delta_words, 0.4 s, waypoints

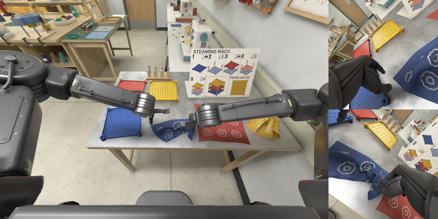R 131 492 289, 0 99 -17, 0 17 99, 0, tips 10 34 104, 14 44 105, 6 38 53, -8 36 47, -18 35 43. L -66 473 330, 2 99 -13, 14 -13 -98, 19, tips 12 -18 105, 13 -61 105, 5 -37 62, -8 -33 55, -18 -33 50. Base. Head 0 50. Camera 563, 0 77 64, 100 0 0

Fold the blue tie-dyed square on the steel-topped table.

R left 8 down 33 near 10 tipaway 4t504512496i502488495m500500500r500500500l500500501 L right 6 down 27 away 1 tipaway 5 ccw 4 tipleft 1 open 1t500500499i500500500m500500500r500500500l500500500 B500500500
